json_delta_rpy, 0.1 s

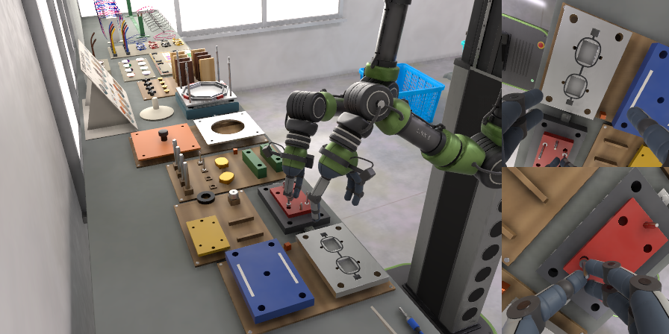R 482 -27 77, 1 -13 -99, -64 -76 9, 0, tips 0 -7 145, 12 8 147, -12 6 146. L 468 165 166, -1 0 -100, 97 26 -1, 88, tips 0 53 146, 12 -52 147, -12 -52 147. Base. Camera 884 830 737, -28 -81 -52, -94 34 -3

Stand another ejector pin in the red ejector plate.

{"right": {"position": {"x": -0.2, "y": -0.2, "z": -1.4}}, "left": {"grip": 0.69}}
